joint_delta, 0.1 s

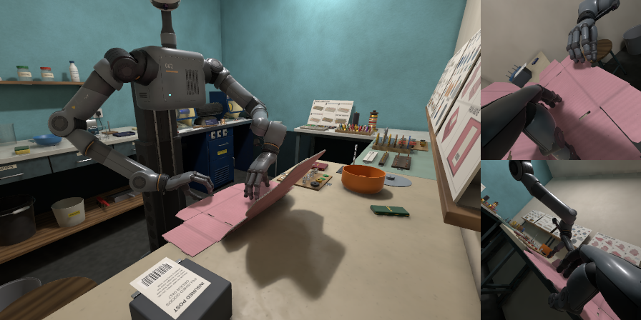R joints -27 42 -35 105 0 25 15, 380 -140 836, 53 48 -70, 53 46 71, 42, tips 17 18 123, 26 76 125, 6 76 124, -15 76 121. L joints 41 30 -57 87 72 -55 -44, 538 -21 853, 8 0 -100, 1 100 0, 96, tips 17 13 122, 29 -106 123, 6 -107 125, -18 -106 121. Torso joints 747. Base. Camera 962 -664 1204, -59 75 -30, 79 62 -1

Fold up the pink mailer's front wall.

R504494501492502501499501t500500500i500500500m500501500r500500500 L506492501482508500486500t500500500i500500500m500500500r500500500 B500500500
